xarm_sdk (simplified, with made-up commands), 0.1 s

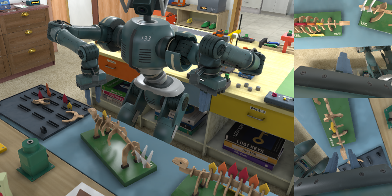R 436 27 176, -1 2 -100, 94 -33 -2, 30. L 371 476 279, 0 -1 -100, -29 -96 0, 0. Base. Camera 1121 774 745, -72 -50 -49, -58 81 3
right.set_servo_cartesian([435.9, 27.1, 175.7, -178.9, -0.6, 70.6])
right.set_gripper_position(235)
left.set_servo_cartesian([370.5, 476.3, 278.7, 179.7, -0.1, -16.9])
left.set_gripper_position(0)
base.move(0.0, 0.0, 0.0)

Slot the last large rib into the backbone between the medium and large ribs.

right.set_servo_cartesian([425.3, -25.4, 158.4, -178.1, -0.3, 69.2])
left.set_servo_cartesian([370.3, 476.4, 278.8, 179.8, -0.2, -16.9])
